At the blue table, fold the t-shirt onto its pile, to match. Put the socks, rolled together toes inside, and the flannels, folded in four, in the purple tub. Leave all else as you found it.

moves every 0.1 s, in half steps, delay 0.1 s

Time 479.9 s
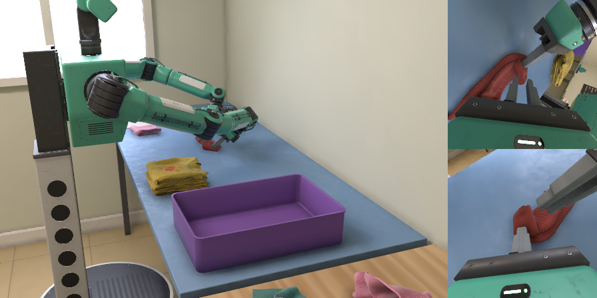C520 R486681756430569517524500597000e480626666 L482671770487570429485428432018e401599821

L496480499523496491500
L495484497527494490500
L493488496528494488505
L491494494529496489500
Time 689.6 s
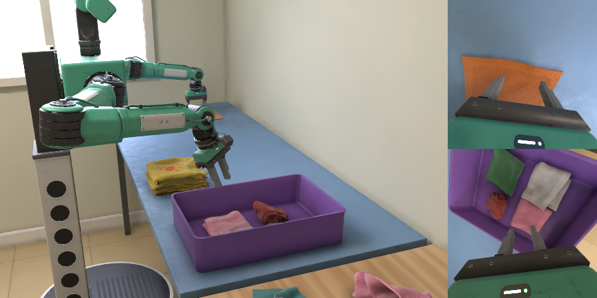C520 R496641571531595510449525418035e406578511 L460676877500600500406500467078e384603825

R493486539492470492500 L498502500
R493490537494472492500 L498502500
R496494534496476493500 L498502500
R497496528495480495500 L499502498
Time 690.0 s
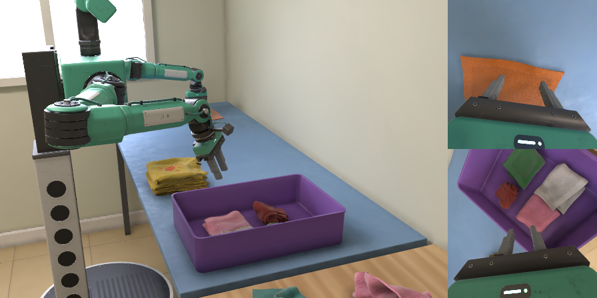C520 R495639580534593511469523408035e409579511 L460677877500600500406500467078e384603825

R496496524495482497500 L499502498
R497498514
R497498503500498498500
hold
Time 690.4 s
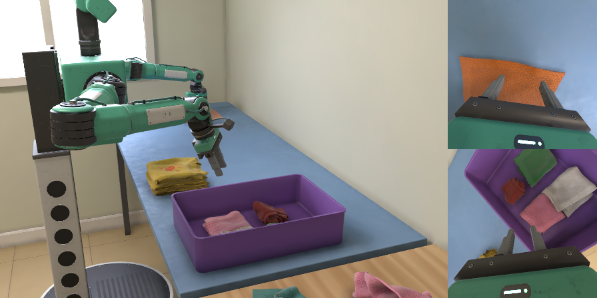C520 R495639583535593512477521405035e411579511 L460678877500600500406500467078e384603825

hold
hold
hold
R502498511498494501500
R503494521496486501500
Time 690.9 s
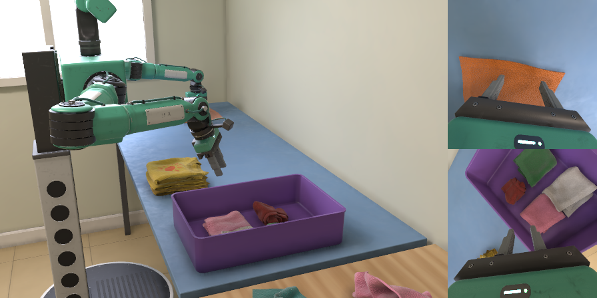C520 R495639583535593512477521405035e412579511 L460678877500600500406500467078e384603825

R504494528495482503500 L498500500
R505494530495482503500
R506494534493480502500
R506492536493478502500 L499500498
